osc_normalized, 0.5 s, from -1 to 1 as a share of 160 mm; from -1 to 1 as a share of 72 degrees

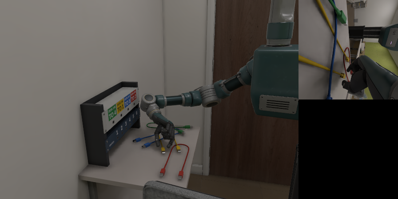R 437 100 26, -18 74 -65, -97 -23 0, 17, tips 15 24 124, 15 69 126, 6 43 74, -10 40 66, -21 39 60. Base. Camera 36 881 503, 49 -82 -30, -87 -50 -4

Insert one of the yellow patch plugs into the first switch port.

[-0.002, 0.013, -0.067, 0.002, 0.003, 0.001, 0.71, -0.001, 0.024, -0.001, 0.001, -0.024, -0.006, 0.000, 0.000, 0.000, 0.000, 0.000, 0.000, 0.000, 0.000, 0.000, 0.000, 0.000, 0.000]
